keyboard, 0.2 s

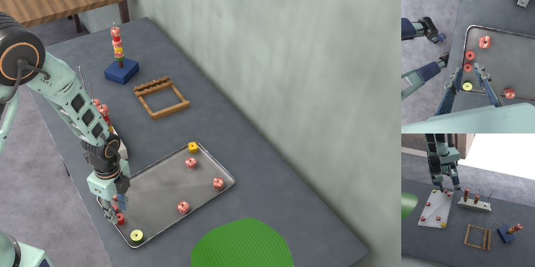R -225 982 622, 0 100 -1, 46 1 89, 36. Base. Camera 1042, 0 73 68, 100 -1 0

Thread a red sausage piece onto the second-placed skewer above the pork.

> f16 s1
